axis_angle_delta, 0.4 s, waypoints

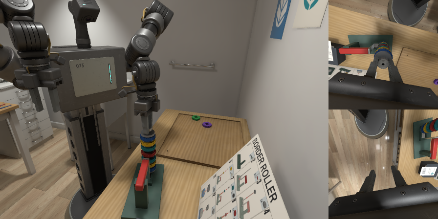R 360 -261 1153, 0 0 -100, 74 67 0, 45. L 521 7 1045, 0 0 -100, -49 87 0, 29. Camera 992 -359 1377, -66 63 -40, 69 73 1

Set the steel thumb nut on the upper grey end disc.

right position: -0.1 0.1 -0.1; rotation: 0.13 0.97 -0.20 0.4
left position: 0.0 0.0 0.0; gripper: 4.4
